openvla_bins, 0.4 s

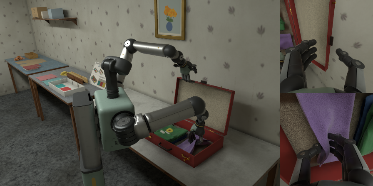R 371 333 1541, -8 85 51, -64 -44 63, 9, tips 0 -13 144, 23 11 146, 0 14 147, -23 10 146. L 363 -116 1563, 58 46 68, 52 -85 14, 53, tips 0 36 145, 23 -35 146, 0 -35 147, -23 -35 147. Base. Camera 949, -6 -93 -36

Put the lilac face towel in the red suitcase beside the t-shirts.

122 111 127 122 130 125 13 128 127 128 128 129 129 128 129 129 128 128 129 128 128 128 128 128 128 107 128 128 128 128 128 128 128 128 128 128 128 128 128 128 128
